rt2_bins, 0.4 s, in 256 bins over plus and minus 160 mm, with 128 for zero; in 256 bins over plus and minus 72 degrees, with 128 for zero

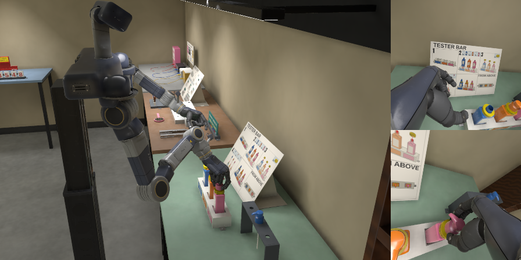R 456 -106 1021, 0 0 -100, 78 -63 0, 23, tips 15 26 124, 24 65 125, 6 65 125, -10 43 56, -22 42 51. L 443 267 1128, 13 -73 -67, -99 -17 0, 37, tips 15 -11 124, 15 -83 125, 6 -43 74, -10 -41 66, -22 -39 59. Base. Camera 126 -1352 1797, 17 91 -38, 98 -18 -1

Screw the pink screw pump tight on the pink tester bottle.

0 128 128 147 128 128 143 175 126 111 132 130 139 131 128 138 131 128 128 128 128 128 128 128 128 128 128 128 128 155 128 128 128 128 128 128 128 128 128 128 128 128 128 128 128 128 128 128
